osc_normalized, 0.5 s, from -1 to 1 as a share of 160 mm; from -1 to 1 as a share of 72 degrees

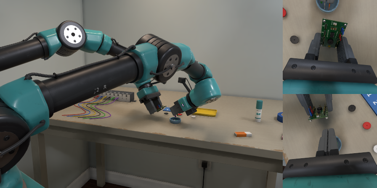R 823 -74 53, 1 82 -58, 100 -1 1, 0. L 807 14 44, 0 -57 -82, -100 1 0, 39. Camera -128 -696 398, 74 63 -23, 65 -76 1

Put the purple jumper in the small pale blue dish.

[0.001, -0.009, -0.056, 0.000, 0.000, 0.000, 1.00, 0.000, -0.001, 0.000, 0.000, 0.000, 0.000, 0.99]
